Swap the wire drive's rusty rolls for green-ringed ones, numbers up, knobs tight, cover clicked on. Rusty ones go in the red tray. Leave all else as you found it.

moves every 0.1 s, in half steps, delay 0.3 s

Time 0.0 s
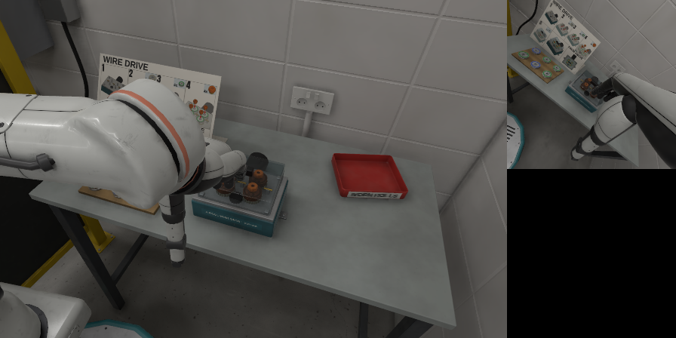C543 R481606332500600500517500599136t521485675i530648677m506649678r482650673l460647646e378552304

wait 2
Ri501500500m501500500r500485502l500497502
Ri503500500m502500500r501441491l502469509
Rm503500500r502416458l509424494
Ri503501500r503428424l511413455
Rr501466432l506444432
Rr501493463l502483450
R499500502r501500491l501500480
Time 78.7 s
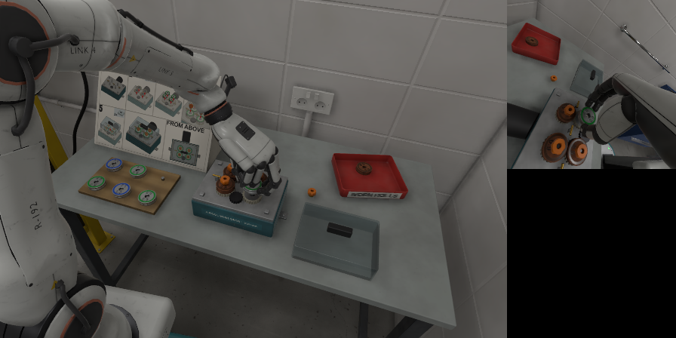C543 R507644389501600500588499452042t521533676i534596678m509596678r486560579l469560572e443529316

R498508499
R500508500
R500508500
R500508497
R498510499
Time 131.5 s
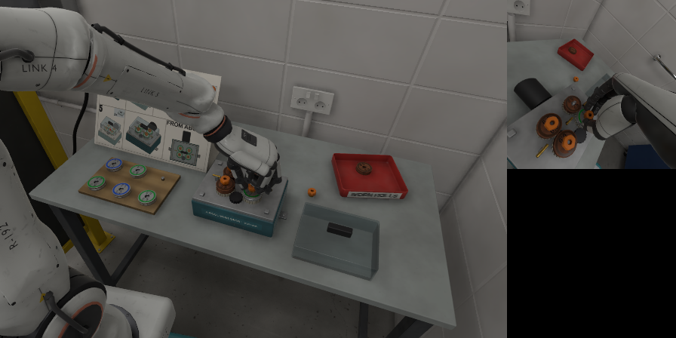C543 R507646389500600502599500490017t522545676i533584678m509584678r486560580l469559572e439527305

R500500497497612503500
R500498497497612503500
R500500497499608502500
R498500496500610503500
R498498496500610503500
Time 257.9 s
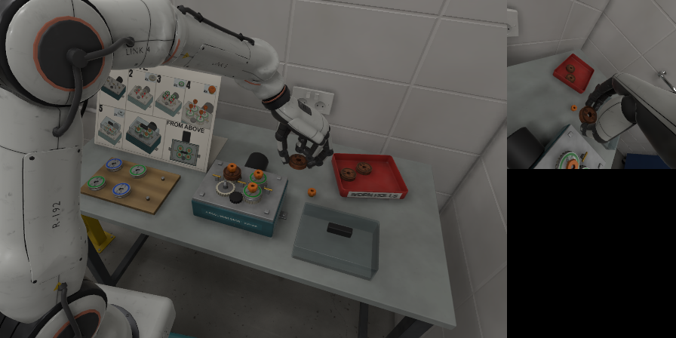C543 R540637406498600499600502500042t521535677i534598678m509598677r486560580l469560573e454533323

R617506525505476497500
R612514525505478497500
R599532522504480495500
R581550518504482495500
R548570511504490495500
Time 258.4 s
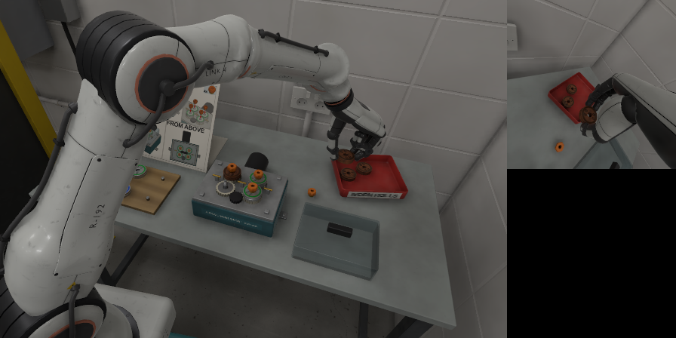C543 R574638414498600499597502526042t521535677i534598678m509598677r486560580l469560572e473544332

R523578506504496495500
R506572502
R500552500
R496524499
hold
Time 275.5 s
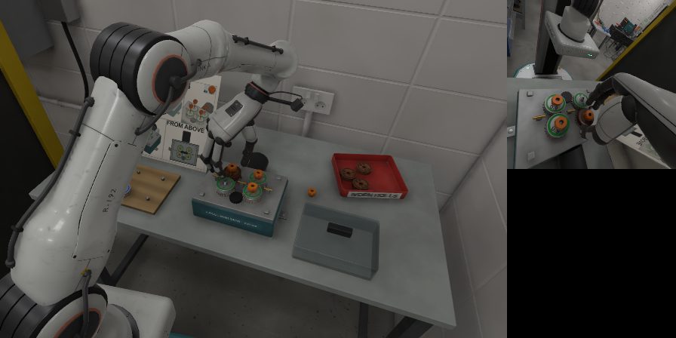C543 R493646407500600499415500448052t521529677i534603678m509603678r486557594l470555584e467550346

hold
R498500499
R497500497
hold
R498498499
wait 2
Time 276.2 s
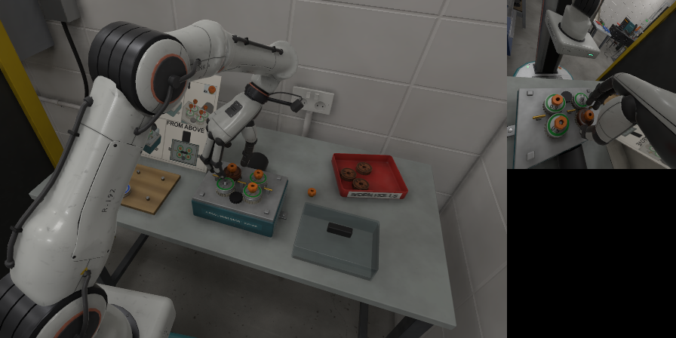C543 R493646406500600500415500447052t521529677i534603678m509603678r486557594l470555584e467550345

Rt500505500i500495500m500496500
hold
Rt500505500i500495500m500496500
Rt500504500i500494500m500496500
Rt500504500i500495500m500496500
Rt500504500i500494500m500496500
Rt500505500i500494500m500496500
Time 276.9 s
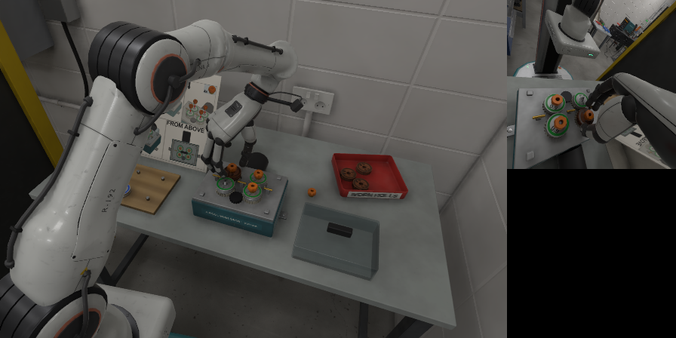C543 R493646407500600500415500447043t521534677i534598678m509599678r486557594l470555584e466550346

Rt500505500i500494500m500496500
Rt500505500i500494500m500496500
Rt500505500i500494500m500496500
Rt500504500i500494500m500496500
Rt500505500i500499500m500496500
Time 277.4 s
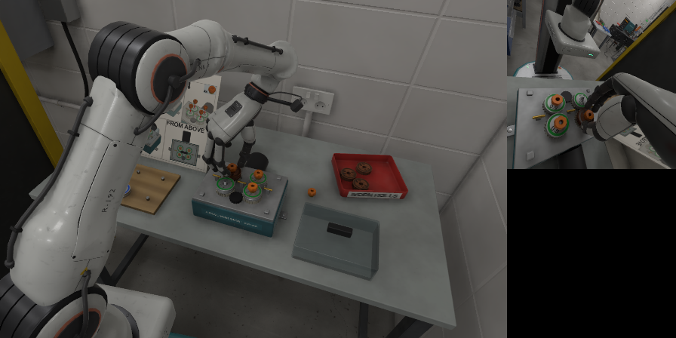C543 R493646407500600500415500447029t521541677i534589678m509593678r486557594l470555584e466550346

Rt500500499m500496500
Rm500496500
Rt500499499m500495500
Rt500506499i499496499m500499499
Rt501516496i499492497m500496497r500501497l500501497
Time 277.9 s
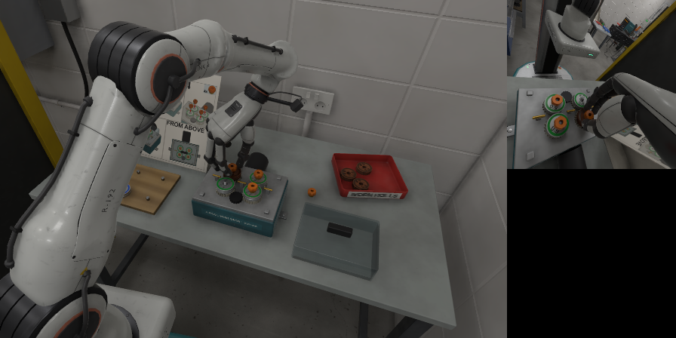C543 R493646407500600500415500447020t521545677i534586679m509587678r486557594l470555584e466550345

Rt502524493i498488496m500492496r500500496l501500496
Rm500491496r500500496l501501496
Rt502517495i498491497m500493497r500500496l501501496
R498498499500478500500r500500496l501501496
R500498497500436500500r500501496
R498498499500406500500t502519495i498490497m499493497r500501496l500501497
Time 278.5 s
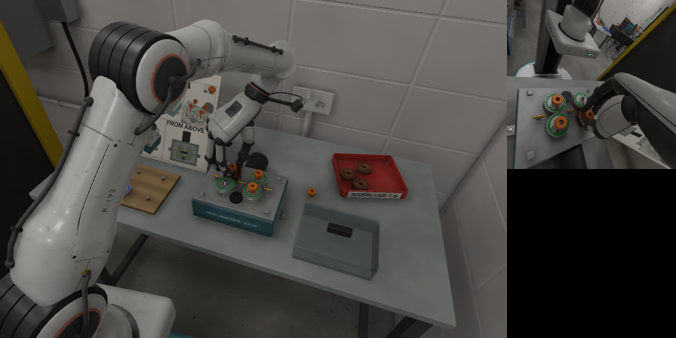C543 R493646407500600500415500447017t521547676i534584678m509585677r486557590l470556581e467550346

R498498499500396500500t502522493i498489496m499491496r500501496l500501497
R498496499498392499500t502524492i498487496m499490496r500501496l500501497
R498496499497392497500r499501497l500501497
R498496499497392497500r499501497
R500496497500392497500r499502498l500501498
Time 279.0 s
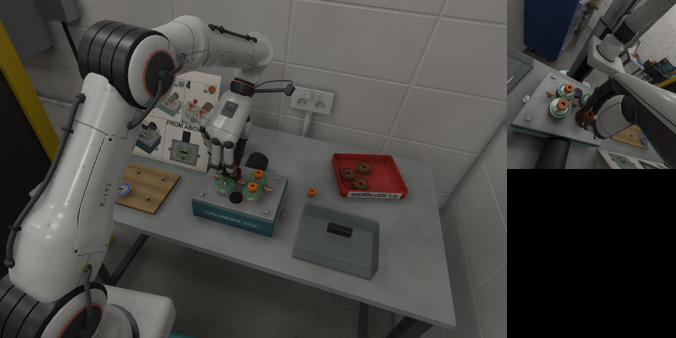C543 R493646407499600501461501408017t522547676i534584678m508585677r486558584l470558576e460550349

R500496497500394497500
R500496497500392497500
R500496497500394500500r500502499
R500496497500392500500
R500496497501394498500
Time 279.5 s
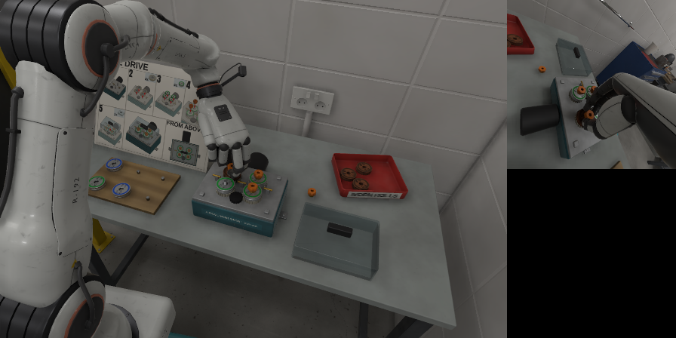C543 R492646407500600500559501419016t522547676i535583678m508584677r486560580l469559572e446539339

R500496497503398500500
R500496497503406500500
R501496496503418500500
R500496497503424500500
R500496497504434501500
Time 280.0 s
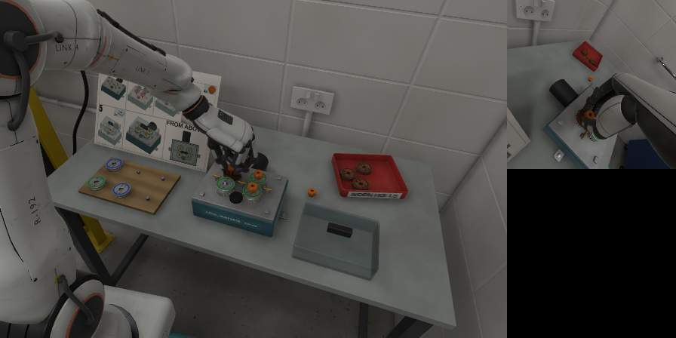C543 R492646407499600499600501507016t522547676i535583678m508584677r486561579l469559572e440529314

R500496497504450501500
R501496498503458500500
R501496498502464501500
R501496498502472501500
R501496498503484500500
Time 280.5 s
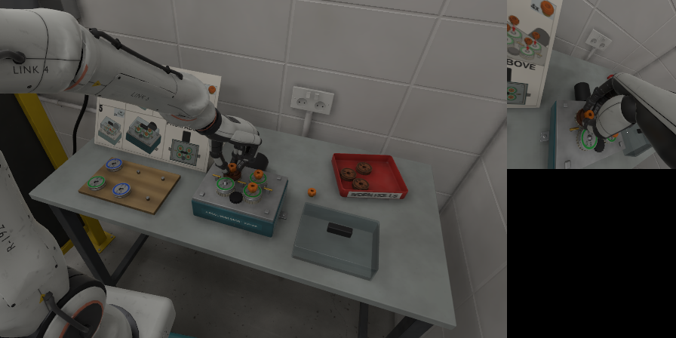C543 R492646407500600499574501567016t522547676i535584678m508584677r486561579l469559572e438526301

hold
Rt501520494i497489496m500492497
Rt500516496i497491497m500494498
hold
Rt501516495m500494497
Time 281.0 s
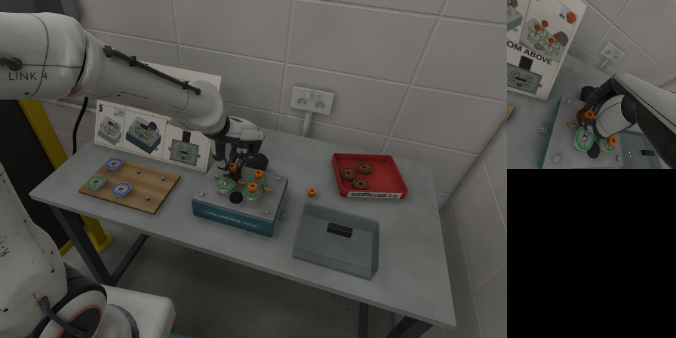C543 R492646406501600500557500582016t522547676i535584678m508584677r486561579l469559572e438526299

R501496498
R503496500
hold
Rt501519494i498489496m500493497
Rt501522493i498488496m500492497
Rt501523492m500491496
R501494498500502500500t500511497i499494498m500496498
R501494498500504500500t500499500i500501500m499500500
R500490500500510500500m500501500
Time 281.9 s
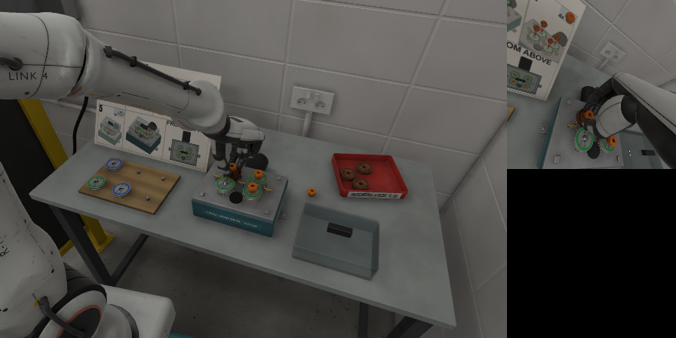C543 R492646407500600500558500582016t522546676i534584678m509584677r486561579l469559572e438526299

R500488500500522500500t500498500i499502500m500502500
R501488498500532500500t500499500i499502500m500503500
R500492497500540500500t500497500i500504500m500504500
R498496499498550499500t500497500i500506500m500504500r500499502l500499502
R500498500498564499500t500498500r500497509l501497507
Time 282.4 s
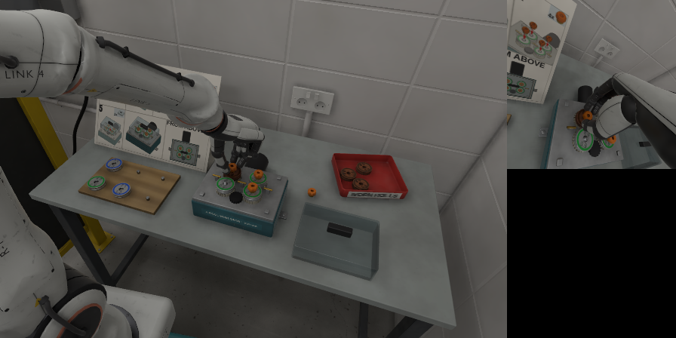C543 R493644407500600500568500574021t521544677i534586678m509586677r486561579l469559572e437526299

R500498500498578499500m500502500r500498507l501498505
R500502500497588497500r500496507l501498508
R499502502496594499500r500497505
R498504499497600500500i500499500r500498505l501499506
R497504497497604500500l500500503
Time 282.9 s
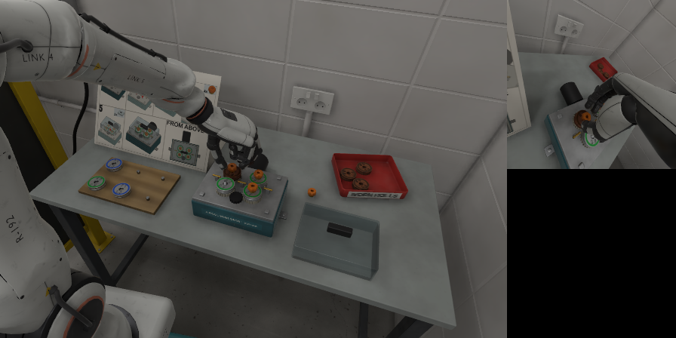C543 R493643407500600502598500522029t521541677i534592678m508591677r486558586l469557578e438527305

R497504497496606502500r500501502l500500502
R498504499496608502500r500501502
R498504499497608503500
R500504497497606503500
R500504497497606503500
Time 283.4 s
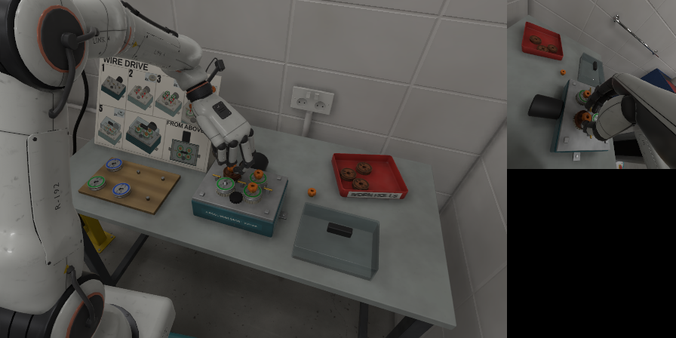C543 R493643407501600502572500431029t521541677i534591678m508591678r486556592l469556584e443535331

R498504496500608503500
R498504496500608503500
R500502497502608504500
R500506497502606504500
R498512496502602504500
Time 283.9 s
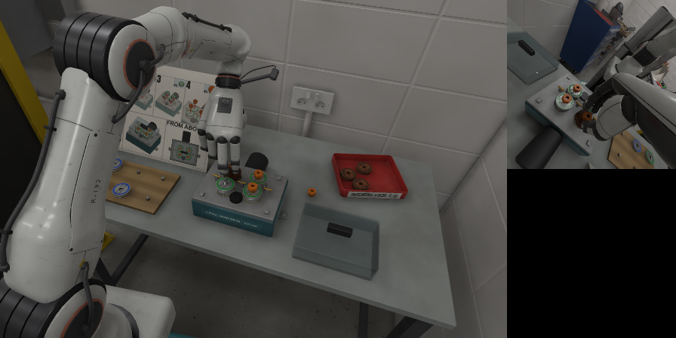C543 R493643407502600500478501402029t521541677i533591678m508591678r486557593l469556584e455548348

R497512497503578503500
R498504499503536503500
R498500499
hold
hold
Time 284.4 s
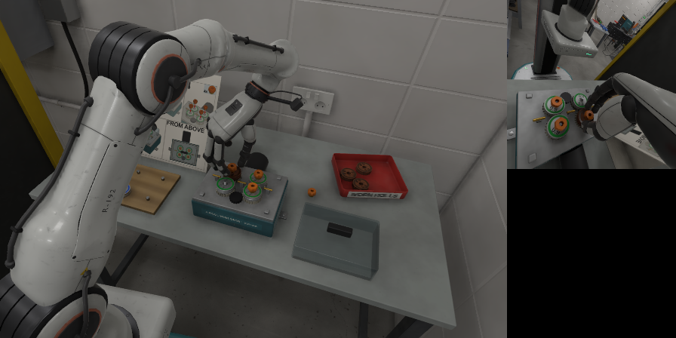C543 R493646407501600499412500453029t521541677i533591678m508591678r486557594l469556584e467550345

hold
hold
R497500497
hold
hold
hold
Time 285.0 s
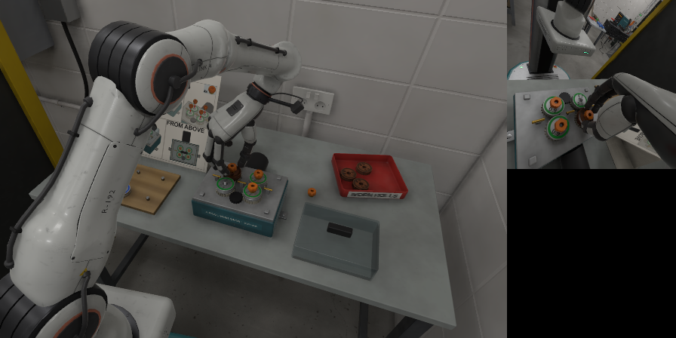C543 R493646407500600500411500454029t521541677i533591678m508591678r486557594l469556584e467549345

Rt500505500i500494500m501496501
hold
Rt500505500i500493499m500495500
Rt500499500i500493500m500494500
Rt500499500i500498500m500494500
Rt500502499m500499499
Rt501509498i499497498m500499498r500500499l501500499
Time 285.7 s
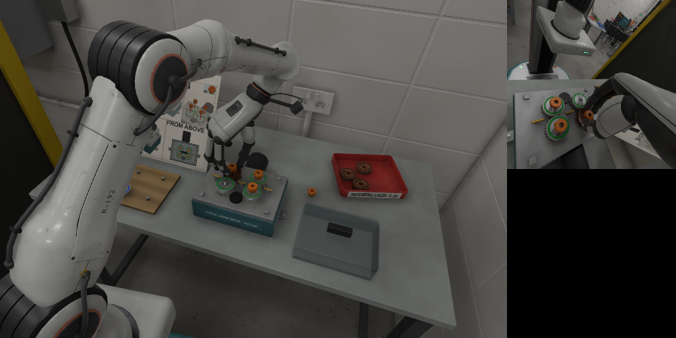C543 R493646407500600500411500454021t521544677i534586678m509587678r486557594l469556584e467549345

Rt501514497i499494498m499497498r500500496l501501496
Rt501512497
Rm500496498r500500496l501501496
R498498496500476500500m500496498r500500496l501501497
R500500497500434500500r500500496l501501497
R498500499500404500500t501512497i499494498m500495498r500501496l500501497
